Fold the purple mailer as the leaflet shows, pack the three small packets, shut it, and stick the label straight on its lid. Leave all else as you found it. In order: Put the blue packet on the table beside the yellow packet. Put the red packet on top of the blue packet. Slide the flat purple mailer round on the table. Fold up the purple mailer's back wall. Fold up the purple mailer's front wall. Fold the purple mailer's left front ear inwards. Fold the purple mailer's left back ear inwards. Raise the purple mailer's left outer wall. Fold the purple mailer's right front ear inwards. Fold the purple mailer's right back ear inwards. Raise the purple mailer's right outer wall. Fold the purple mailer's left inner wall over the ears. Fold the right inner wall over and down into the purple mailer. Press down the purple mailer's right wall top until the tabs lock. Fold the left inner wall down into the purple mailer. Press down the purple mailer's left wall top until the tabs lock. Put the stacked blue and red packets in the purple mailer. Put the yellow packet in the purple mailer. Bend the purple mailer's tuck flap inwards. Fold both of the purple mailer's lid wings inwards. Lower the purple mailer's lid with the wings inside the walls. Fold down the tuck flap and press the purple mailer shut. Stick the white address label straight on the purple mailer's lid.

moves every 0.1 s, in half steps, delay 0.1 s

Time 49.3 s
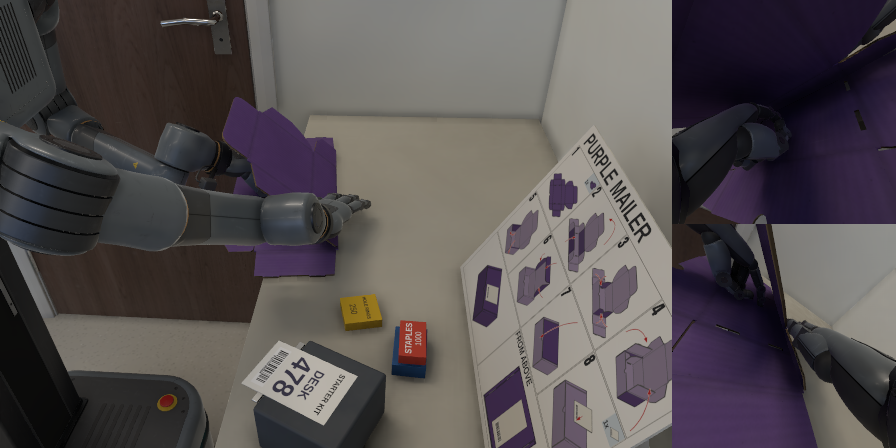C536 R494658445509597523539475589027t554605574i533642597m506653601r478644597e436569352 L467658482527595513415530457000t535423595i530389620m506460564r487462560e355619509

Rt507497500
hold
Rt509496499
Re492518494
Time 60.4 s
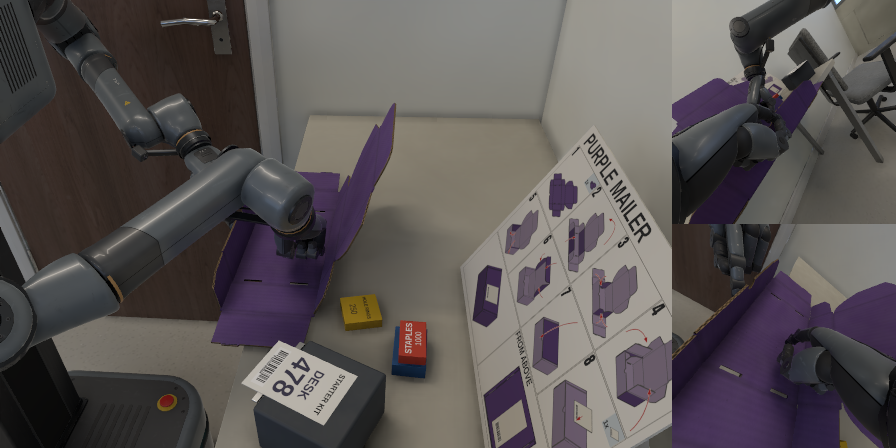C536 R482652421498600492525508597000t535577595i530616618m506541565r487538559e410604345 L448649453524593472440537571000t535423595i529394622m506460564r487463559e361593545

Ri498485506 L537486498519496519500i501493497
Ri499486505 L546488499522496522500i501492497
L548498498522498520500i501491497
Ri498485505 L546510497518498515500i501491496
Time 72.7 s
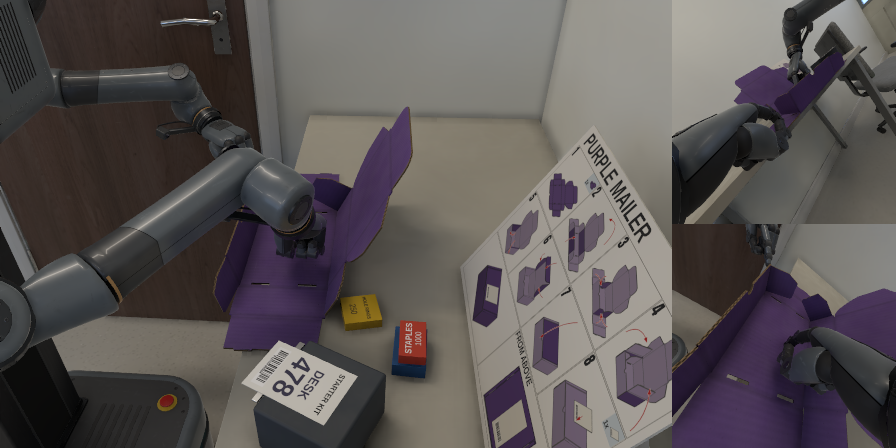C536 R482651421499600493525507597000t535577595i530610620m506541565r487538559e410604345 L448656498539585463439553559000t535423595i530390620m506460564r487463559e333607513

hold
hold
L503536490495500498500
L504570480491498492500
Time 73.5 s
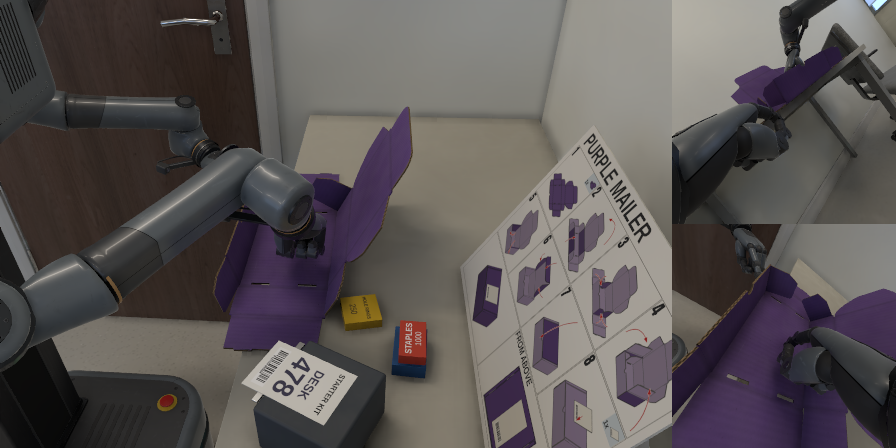C536 R482651421499600493525507597000t535577595i530610621m506541565r487538559e410604345 L450670492547578458442563552000t535423595i530390620m506460564r487463559e338613505

L550468498497502499500
L532438506504508505500
L522430501513512513500
L523432488519516519500
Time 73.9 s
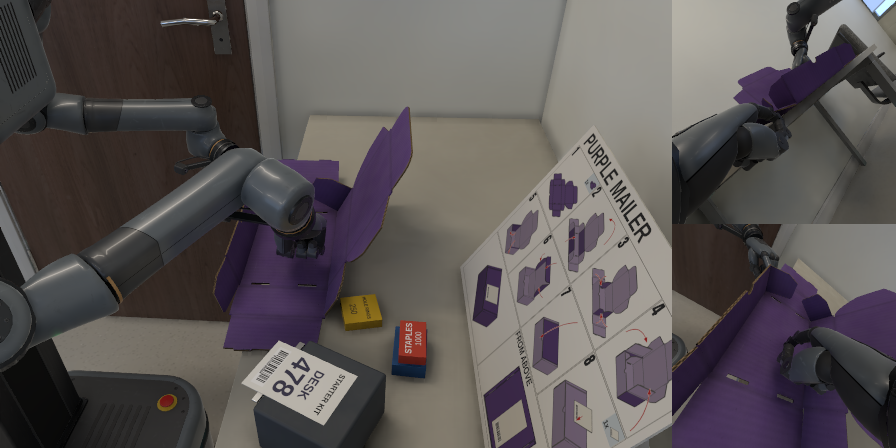C536 R482651421499600493524507597000t535577595i530610621m506541565r487538559e410604345 L460664491547576456445565553000t535423595i529392621m506460564r487463559e345615508

L524442473520520521500i500497499
L526454464519522519500
L526470457518522517500i500496499
L523482456517520513500
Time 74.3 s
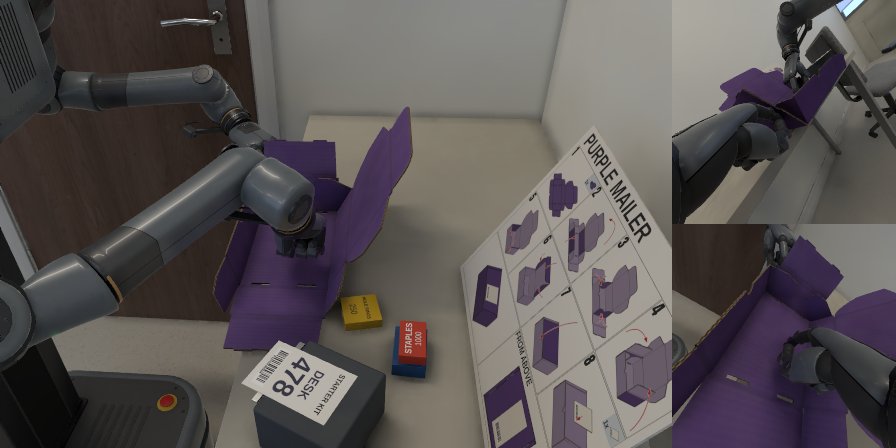C536 R482651421499600493525507597000t535577595i529610621m506541565r487538559e410604345 L463652486530588463446547569000t535423595i529393622m506460564r487463559e351612521

L516492471511512509500i501494498
L508502491503506503500i501490496
L510512530501506502500i501488495
Ri499495502 L517518568503510503500i501487495
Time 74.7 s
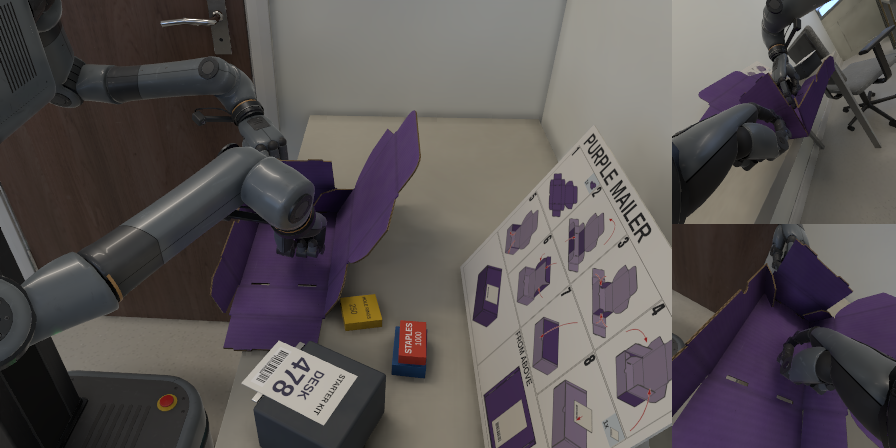C536 R482651421499600493525507597000t535577595i529609621m506541565r487538559e410604345 L466649482521593469450538578000t535423595i529397623m506460564r487463559e358611526

L520518590503512503500
R494522496 L523512593503512501500i500498499
R493488498492502503500 L525502591503510501500i500504502
R489450499498504501500 L526488588503510503500i499505502
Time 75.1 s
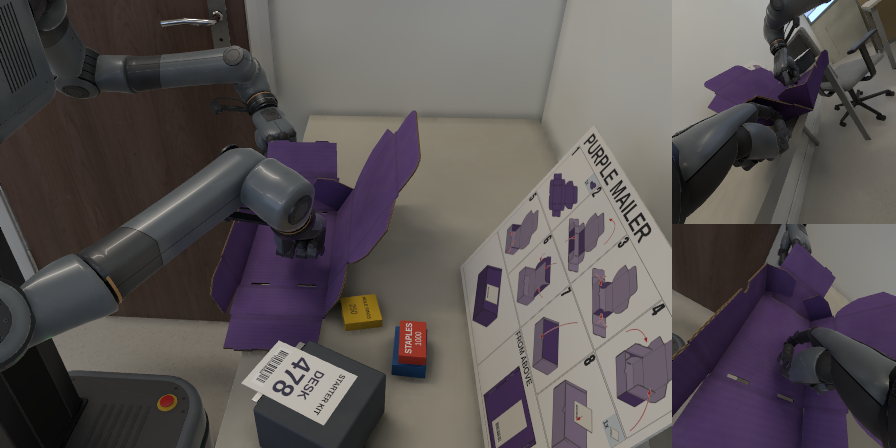C536 R482651421498600492525508597000t535577595i530611620m506541565r487538559e410604345 L470651499517593469457536583000t535423595i530385618m506460564r487463559e366609532

R483420493505506496500i500498501 L525464578503512503500
R470418481509506495500i500504499e472500467 L524444564503510501500
R450444458511508496500i501505498 L519428530503506501500
R435472440513508495500 L512418492
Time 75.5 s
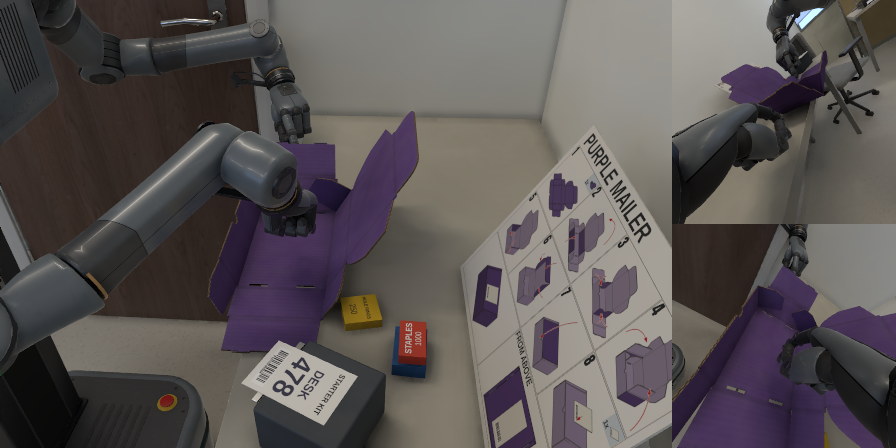C536 R478637419500600497529503596000t535577595i529606622m506541565r487538559e406603340 L475644516513594469463534587000t535423595i530390620m506460564r487463559e376604538

R426488430513506495500i500502499 L506426456504502501500
R422492432514506497500 L505444428509506501500
R417500437514506497500 L507470409512508504500
R416510444513506495500 L508490400514510504500
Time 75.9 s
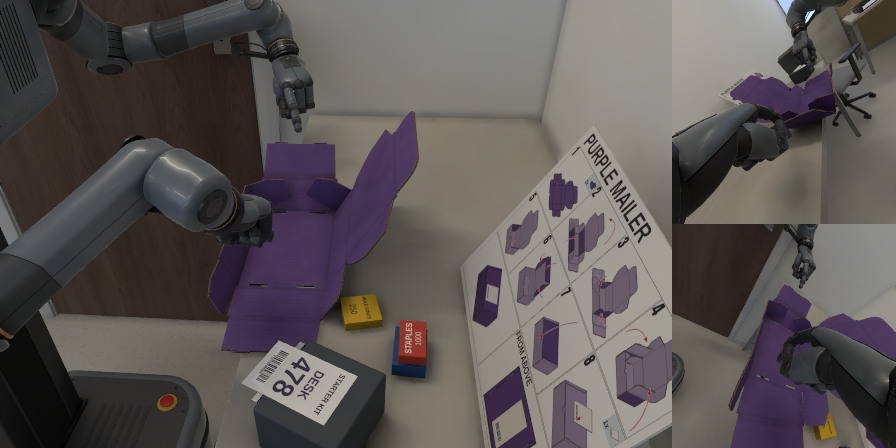C536 R462633406504600508534491594000t535577595i529610621m506541565r487538559e385604326 L477628508511595473466530589000t535423595i530390620m506460564r487463559e379600541

R417524450513506495500 L507498396516512503500
R423540454514506497500e375476488 L506498394516512503500
R449568469514506497500e405492507 L506498394516512503500
R477586482514506497500e443506517 L507500396516512503500
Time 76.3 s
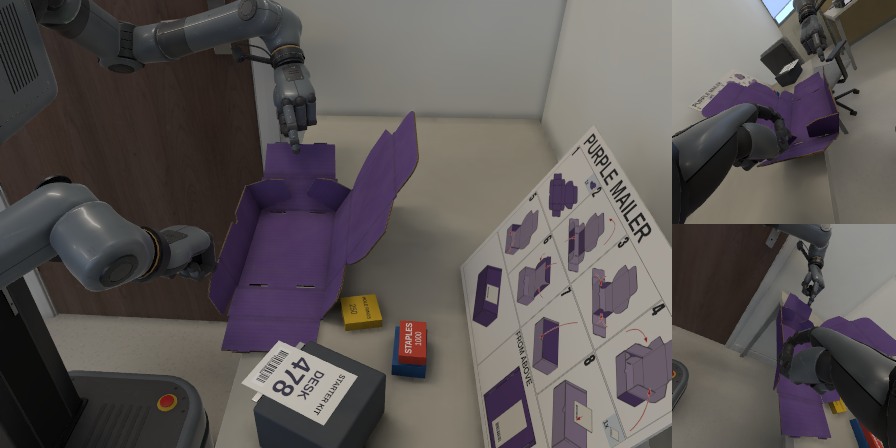C536 R444637395508598518538480590000t535577595i530610621m506541565r487538559e356599320 L478627486506598484472517595000t535423595i530390620m506460564r487463559e388600540

R493560492 L509508402516510505500
R499522498 L509516408516510505500
L510538429516512503500
L512558454516512503500
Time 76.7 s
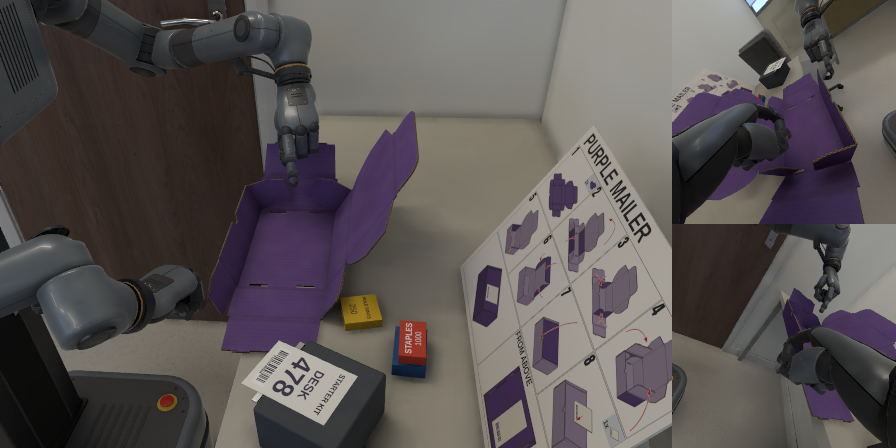C536 R441650392510597524540474588000t535577595i530610621m506541565r487538559e348600322 L480629464502600497480503598000t535423595i530390620m506460564r487463559e402600535

R497500499 L514568474516512503500
L514568487516512503500
R500500500 L513566494513510502500
L509560495509506501500
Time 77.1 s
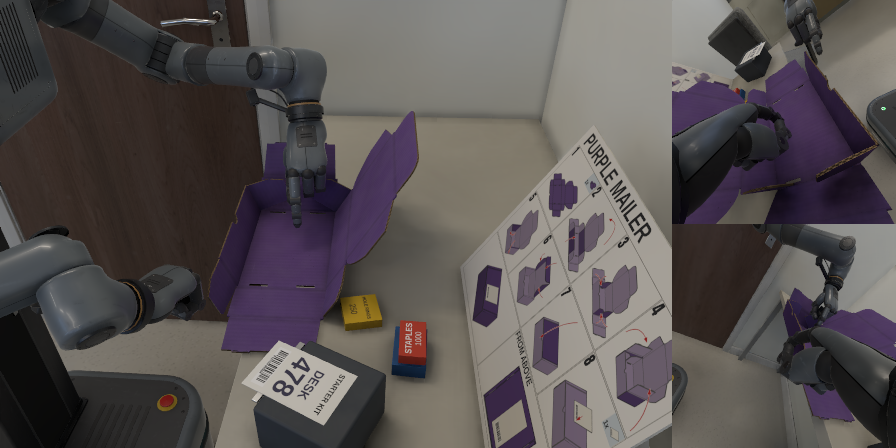C536 R441650392510597524540474588000t535577595i530610621m506541565r487538559e348600322 L483643458499600510489490599000t535423595i530390620m506460564r487463559e411601527

L505552496
L503542497
L501542502
L501540502i500501501
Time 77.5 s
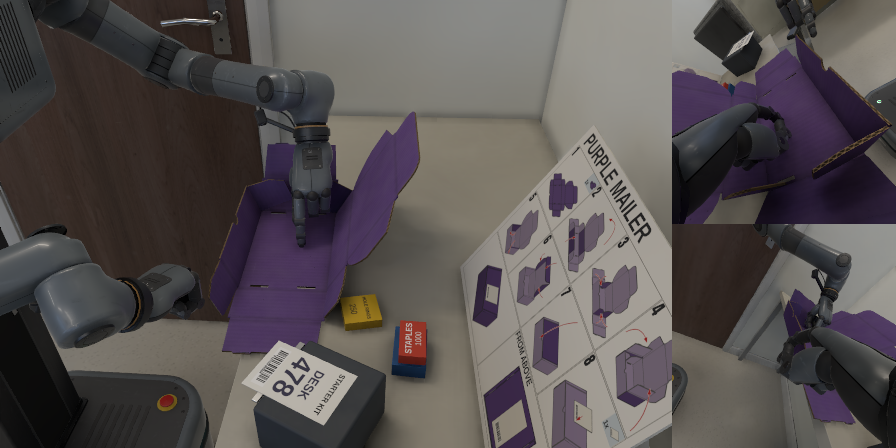C536 R440649393511597523540474588000t535577595i530610621m506541565r487538559e348600322 L485650457500599510492490599000t535423595i530389620m506460564r487463559e413603524

Li500502501
L499536498i500503502
hold
Li499506503
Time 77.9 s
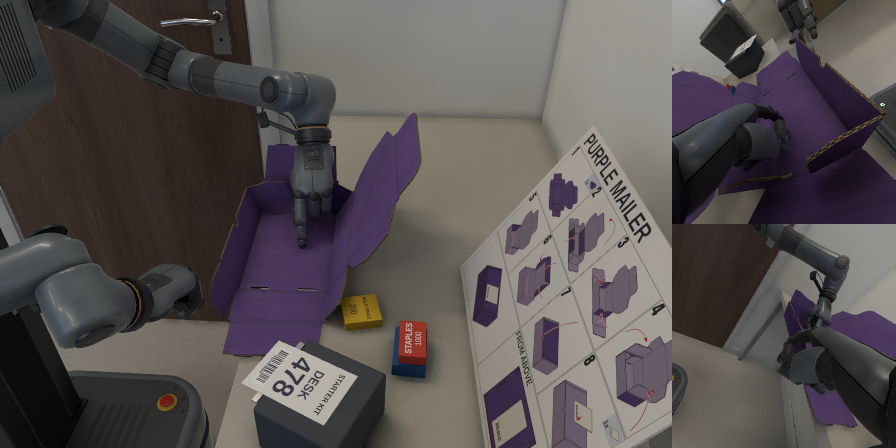C536 R441650393510597523540474588000t535577595i530610621m506541565r487538559e348600322 L485651457499600507493493600000t535423595i530386619m506460564r487463559e412603524

R508502497500500500500
R509502497
hold
Li499506502
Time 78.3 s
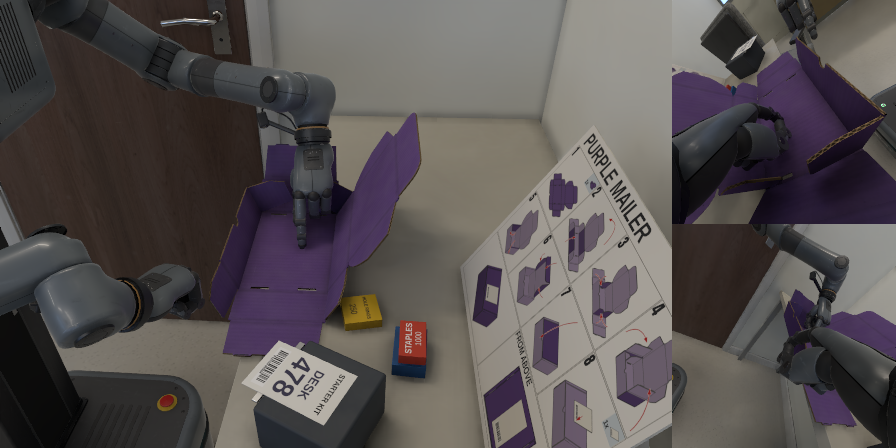C536 R441649392511597523540474588000t535577595i530610621m506541565r487538559e349600322 L485651457500600506493494600000t535423595i530387620m506460564r487463559e412603524

hold
Li499507502
Re492512513 Li499509503
Re481532538 Li499509503
Re476544555 Li499509503
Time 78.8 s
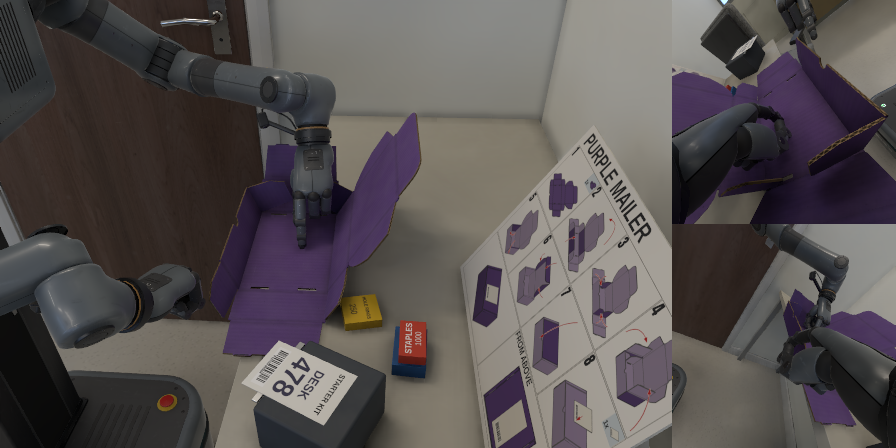C536 R441649392511597524540474588000t535577595i530610621m506541565r487538559e348601323 L485651456500600506493494600000t535423595i530388620m506460564r487463559e412603524

R506502500500500500500e479546562 L498534505i499509503
Re483544567
R506502498e486540570
Re489538573 Li499510504
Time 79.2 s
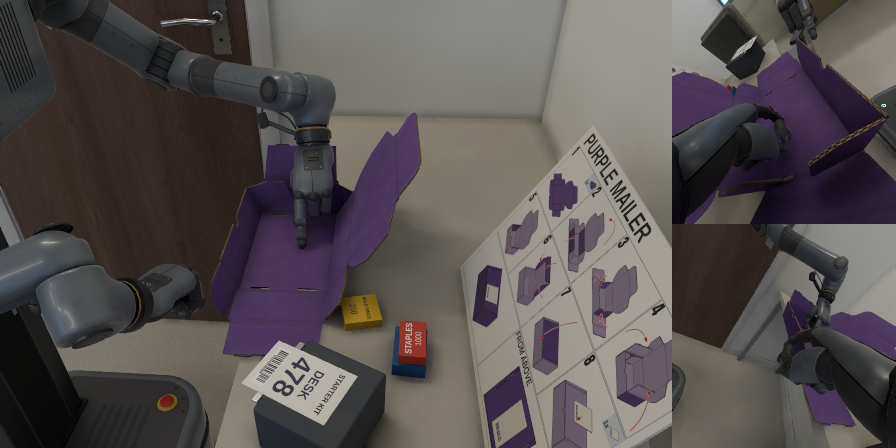C536 R441649392511596524540474588000t535577595i530610621m506541565r487538559e343611337 L485651456500600506493494600000t535423595i530388619m506460564r487463559e412603524

Re494534574
Re497528573
Re500516549 Li499511504
R506502498 Li499512504
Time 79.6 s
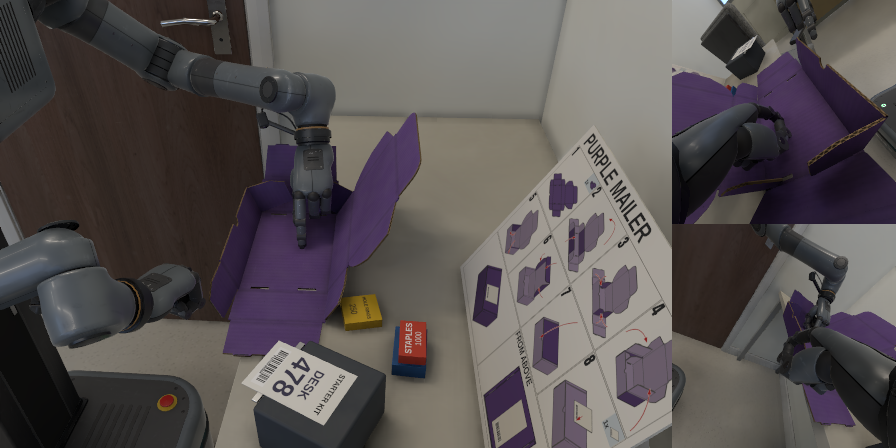C536 R441649393511596524540474588000t535577595i530610621m506541565r487538559e342618353 L485651456500600506493494600000t535423595i530388620m506460564r487463559e412603524

hold
Li499513504
hold
R508504497 Li499513505
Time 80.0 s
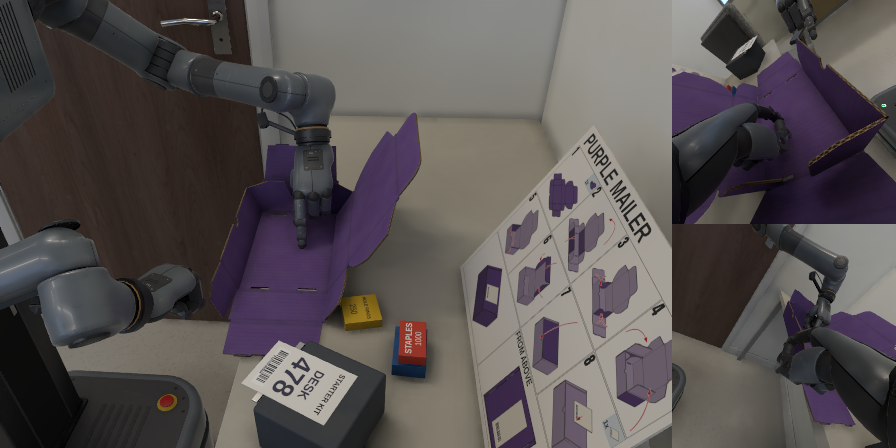C536 R441649392511597524540474588000t535577595i530610621m506541565r487538559e342619355 L485651456500600506493494600000t535423595i530388620m506460564r487463559e412603524

R520518478 L498534505i499513505
R538532457 Li499514505
R562514460 Li499512504
R580488473
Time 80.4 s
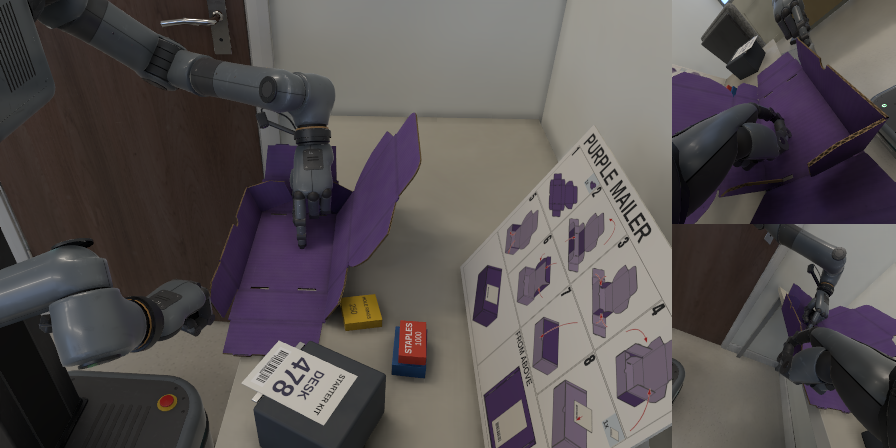C536 R446653387511597524540474588000t535577595i530610621m506541565r487538559e345619353 L485651456500600506493494600000t535423595i530389621m506460564r487463559e412603524

R580480500e576512495
R572486524 Li499511503
R562492546496490501500
R554498558492478503500
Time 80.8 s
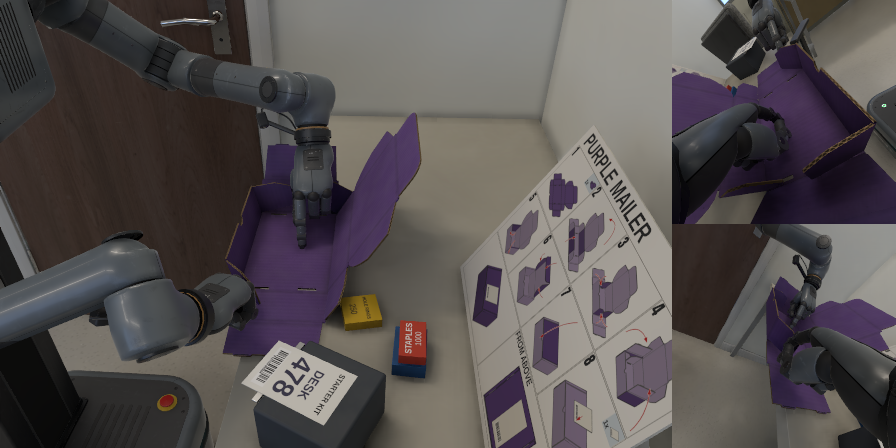C536 R462649388510597523539474589000t535577595i529609621m506541565r487538559e361621351 L485651456500600506493494600000t535423595i530389621m506460564r487463559e412603524

R536502564491474503500i500502499 Li499513503
R518506564489474504500
R498510558489474504500
R488512546491474503500i500502499 Li499514504
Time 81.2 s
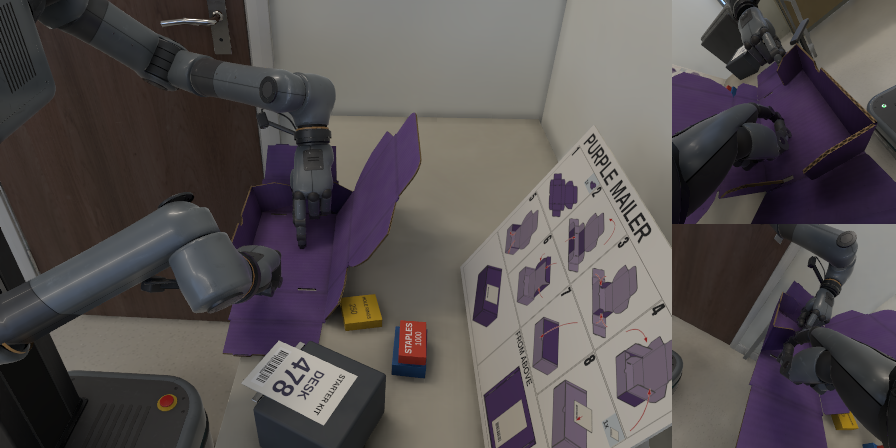C536 R467649402504598517520483596000t535577595i529609621m506541565r487538559e378621351 L485651456500600506493494600000t535423595i530389620m506460564r487463559e412603524

R491508524496484501500
R499504504500496500500
R512492479500514500500e488504502 Li498515504
R520480453500530500500i500501500e478504499 Li498515505
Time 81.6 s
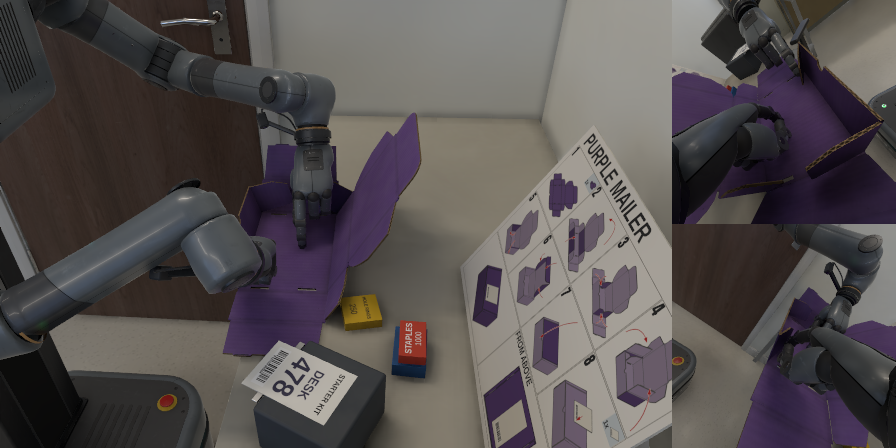C536 R465650406502599514513486598000t535577595i530611620m506541565r487538559e381620352 L485651456500600506493494600000t535423595i530389620m506460564r487463559e412603524

R519478437499538503500e470502493
R516480429495542504500 Li498516505
R526482434493544504500i500499501 Li498515505
R540484444494546506500
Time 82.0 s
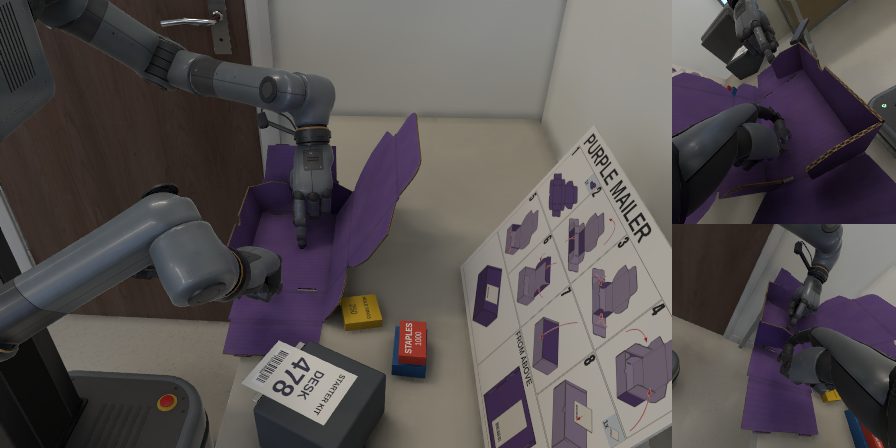C536 R468644392504599511541488590000t535577595i530611620m506541565r487538559e375621351 L485651456500600506493494600000t535423595i530390621m506460564r487463559e412603524

R546472455494546506500
R547460463493546504500i500499500
R552466474495544504500 Li499514504
R563480485495544504500e540502524 L498536507
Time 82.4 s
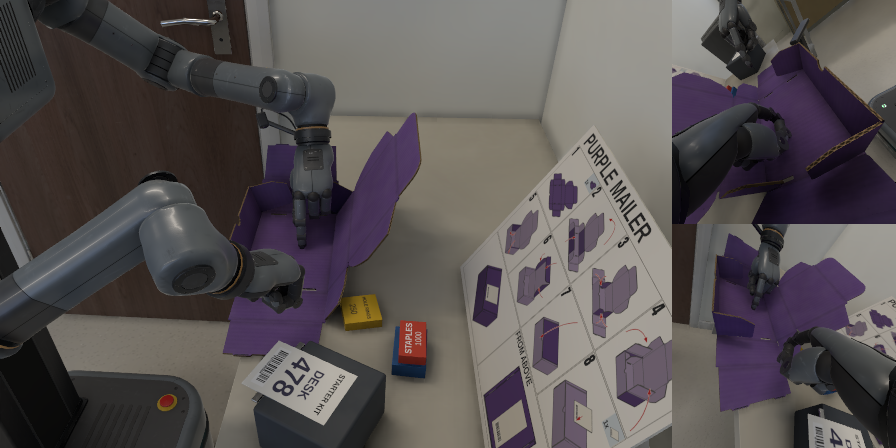C536 R477637382503600506571494571000t535577595i530610621m506541565r487538559e377620351 L485651456500600506493494600000t535423595i530390621m506460564r487463559e412603524

R571494497493546504500 Li499513504
R574506506493544504500
R554538515495534504500
R523570524496522501500 Li499513503
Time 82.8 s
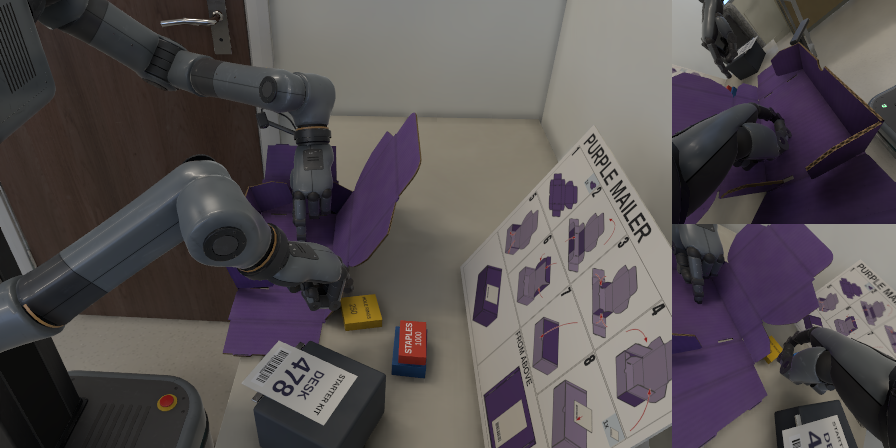C536 R491635382501600501590499544000t535577595i530610621m506541565r487538559e387620357 L485651456500600506493494600000t535423595i530390621m506460564r487463559e412603524

R475564525499506498500
R436538522502492495500
R432508523502478495500 Li499514504
R450490528502468499500
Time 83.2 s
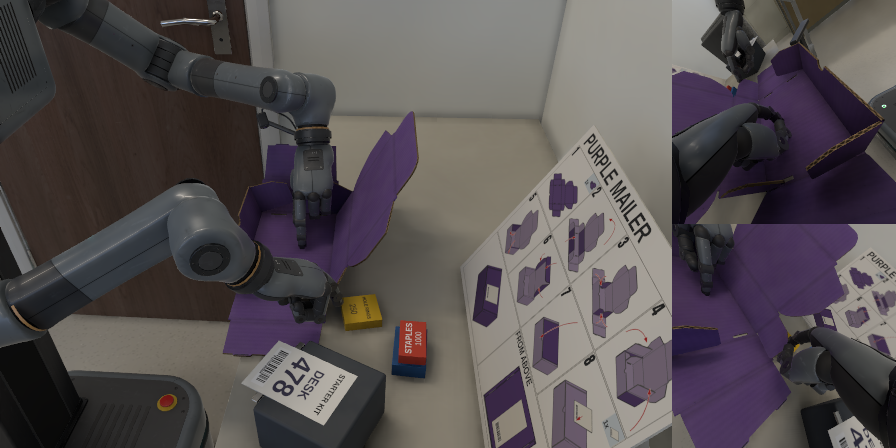C536 R483645387503600502591496542000t535577595i530611620m506541565r487538559e379623360 L485651456500600506493494600000t535423595i530390620m506460564r487463559e412603524

R471492539501462502500
R488500553499462503500 L499536509
R509508556501468502500
R526514557501476502500
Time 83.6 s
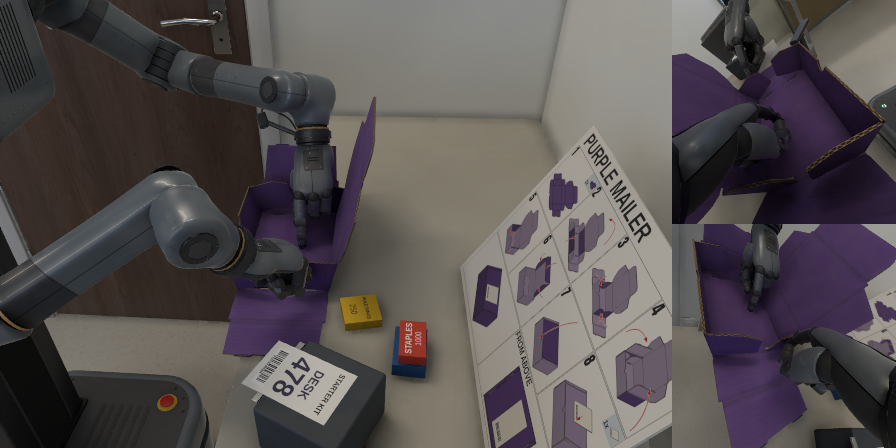C536 R476643397503600502576496565000t535577595i529610621m506541565r487538559e376623357 L485651456500600506493494600000t535423595i530390620m506460564r487463559e412603524

R534518550501486502500
R536520538
R527516523
R513508506500500500500
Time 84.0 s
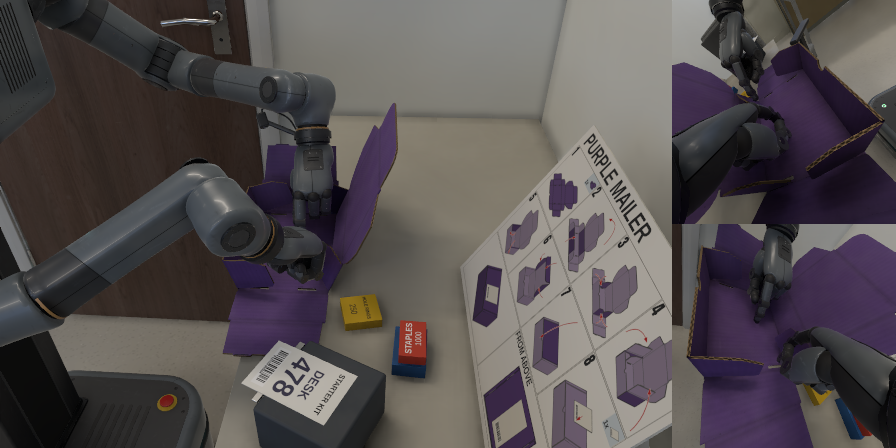C536 R482646406502600503570497572000t535577595i529609621m506541565r487538559e384622359 L485651456500600506493494600000t535423595i530390620m506460564r487463559e412603524

Ri500502499
hold
hold
hold
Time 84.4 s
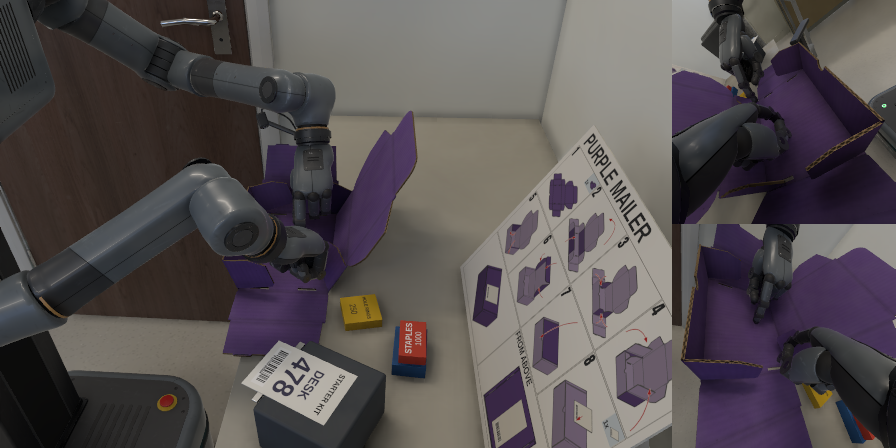C536 R483647407503600503570496572000t535577595i530610621m506541565r487538559e385622360 L485651456500600506493494600000t535423595i530390620m506460564r487463559e412603524

Li499514505
hold
R506506500
R506508500
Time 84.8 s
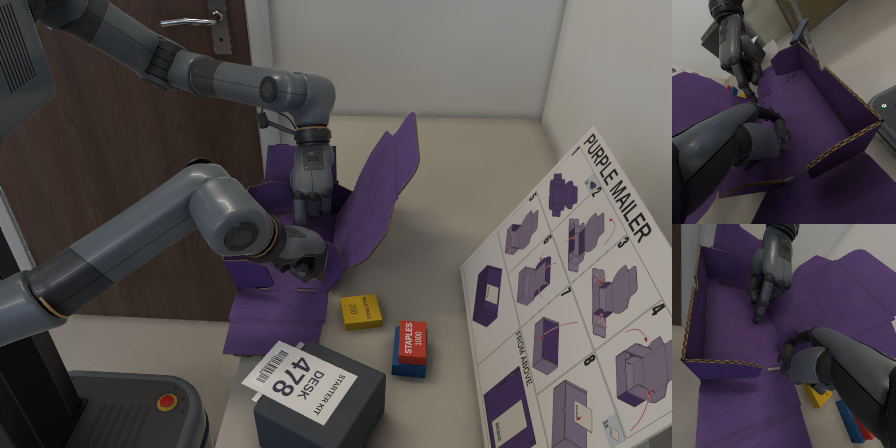C536 R483647407503600503570496572000t535577595i530610620m506541565r487538559e385622360 L485651456500600506493494600000t535423595i530390621m506460564r487463559e412603524

hold
hold
hold
R490488472e482502491 Li499514504
R471474445e465502478
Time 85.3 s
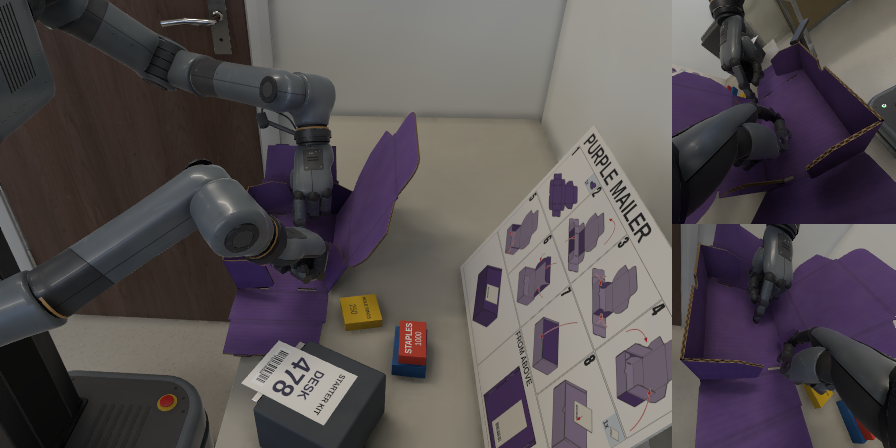C536 R483647407503600503570496572000t535577595i530610620m506541565r487538559e385622360 L485651456500600506493494600000t535423595i530390621m506460564r487463559e412603524

R458482440
R453498448502500499500 Li499514503
R448508454506504494500i500499500 L498536507
R447514455513508487500
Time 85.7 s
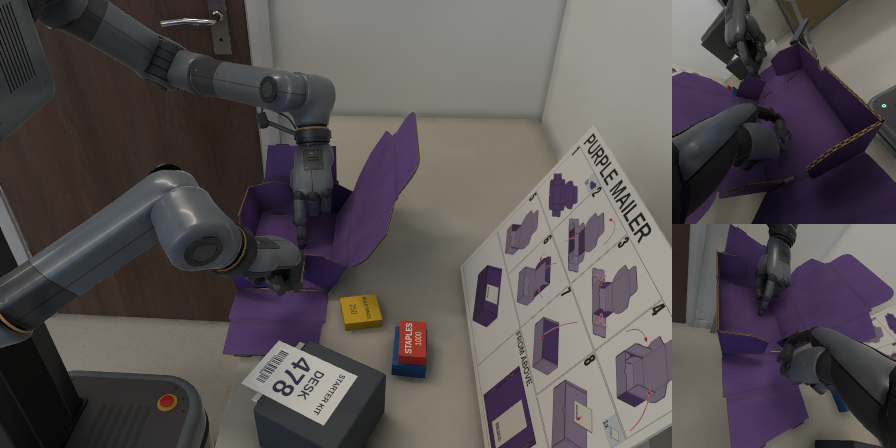C536 R473643395504600503570495571000t535577595i530611620m506541565r487538559e375622355 L485651456500600506493494600000t535423595i530390621m506460564r487463559e412603524

R447518455517508482500
R447518455518510479500 Li499514504
R445520462519510481500 Li498515504
R442526471519510481500e388472525
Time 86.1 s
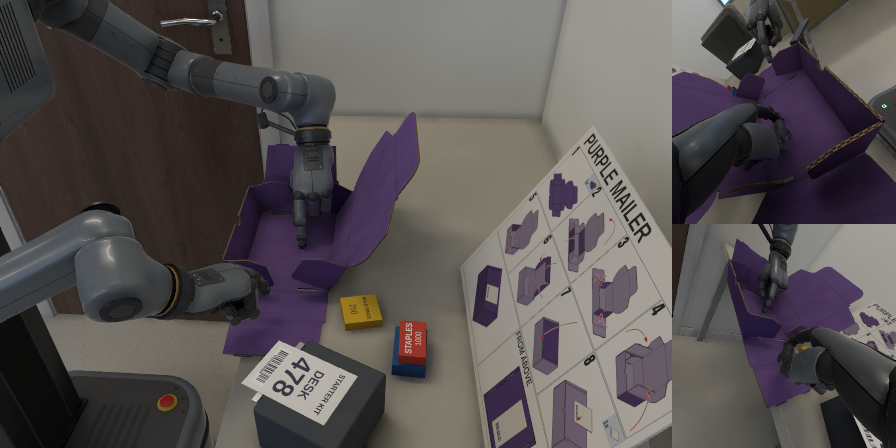C536 R461646385518597514573477565000t535577595i530610620m506541565r487538559e350621354 L485651456500600506493494600000t535423595i530390620m506460564r487463559e412603524

R439532493518510479500
R437536513518510479500 Li498515504
R438538521520510478500 Li498516505
R441536520519510481500
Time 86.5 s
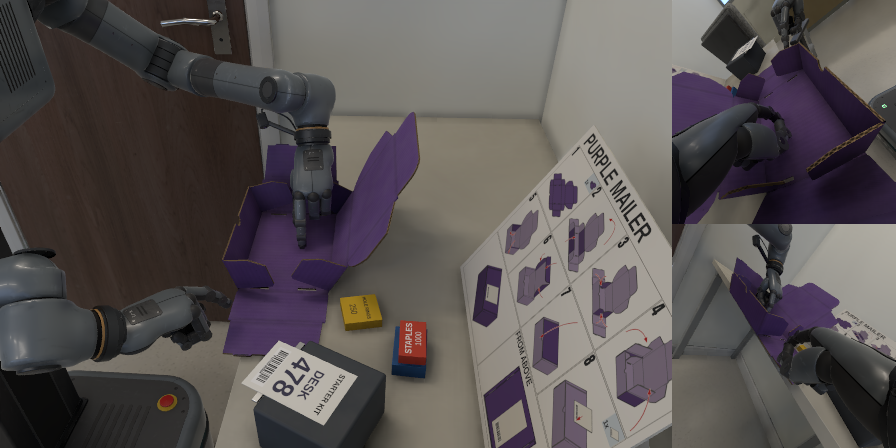C536 R447651383536590525572457554000t535577595i530610620m506541565r487538559e326613361 L485651456500600506493494600000t535423595i530390620m506460564r487463559e412603524

R466524512511506488500 Li498515505
hold
R506504500 Li499514504
R506502500501500502500
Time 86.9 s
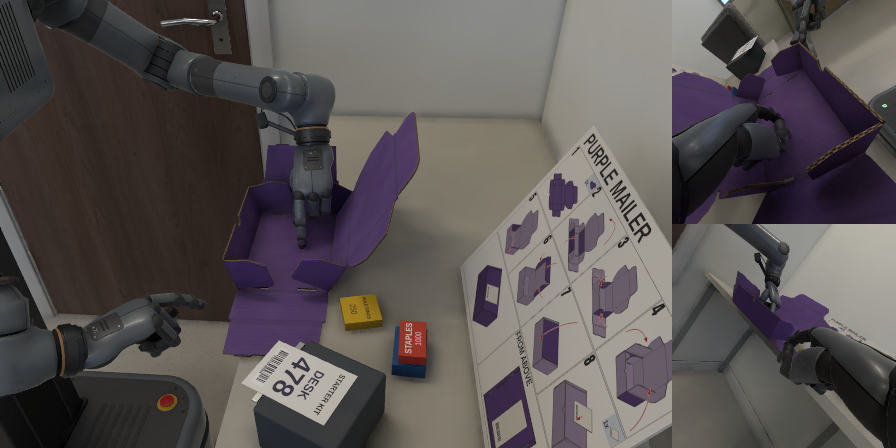C536 R438656386546583530569445547000t535577595i530610620m506541565r487538559e316606362 L485651456500600506493494600000t535423595i529390621m506460564r487463559e412603524

R504508501
R503536509503502497500e504506507
R505564520508502491500e512514511
R516570522507504489500e523522513
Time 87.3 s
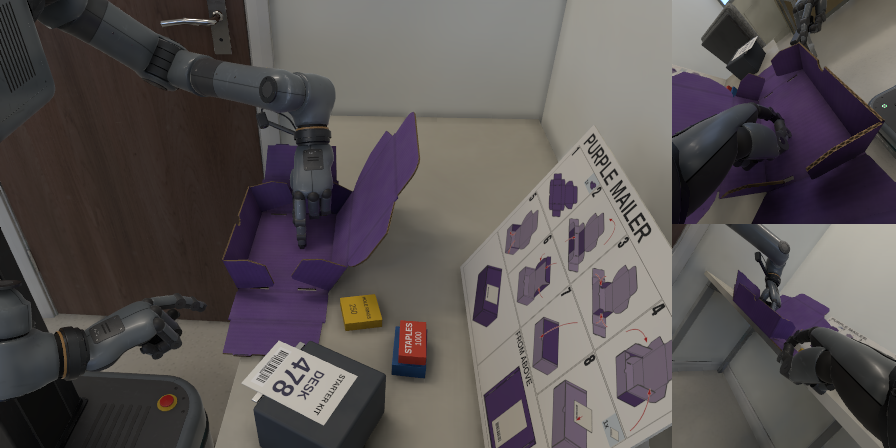C536 R438659387547583531569444546000t535577595i530610620m506541565r487538559e316606363 L485651456500600506493494600000t535423595i530390621m506460564r487463559e412603524

R531560517507504489500
R553536512507504489500
R567508505508502491500
R551470495502498499500
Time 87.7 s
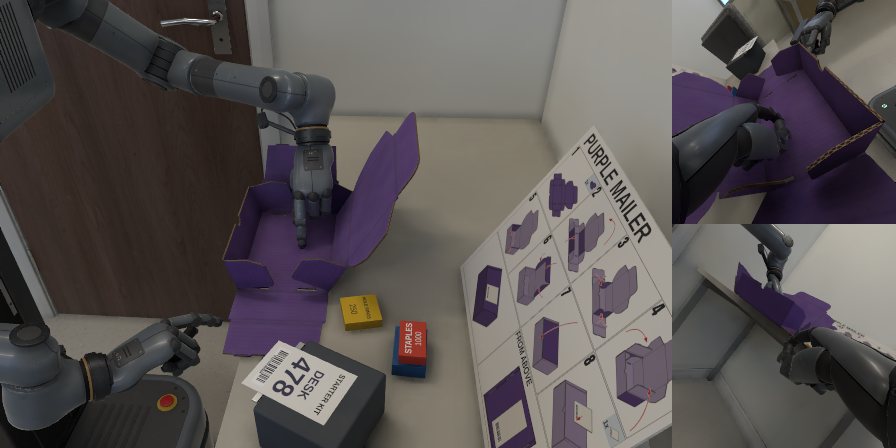C536 R444671391555576534565435540000t535577595i530610620m506541565r487538559e324613366 L485651456500600506493494600000t535423595i529390621m506460564r487463559e412603524

R528440490496492508500
R523430499489486517500e509496457
R527434512484484522500i500503499e526508476
R534444524482482523500i500504499e543520490
